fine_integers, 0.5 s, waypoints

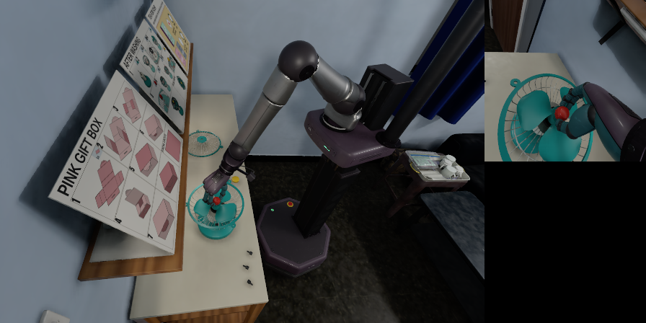R 580 43 180, 0 -1 -100, 95 31 0, 25, tips 16 26 124, 23 67 125, 7 66 124, -9 41 58, -21 40 53. Base. Camera 730 540 957, -30 -62 -73, -93 37 8
58003,4268,17964,18428,25410,-87,2519,1596,2625,12369,2317,6679,12469,653,6607,12408,-947,4077,5771,-2106,4010,5262,0,0,0

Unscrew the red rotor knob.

58068,4192,18137,5330,31038,100,1011,1485,4080,11984,2242,6050,12314,636,6052,12213,-959,4116,5697,-2110,4123,5108,-13,26,2
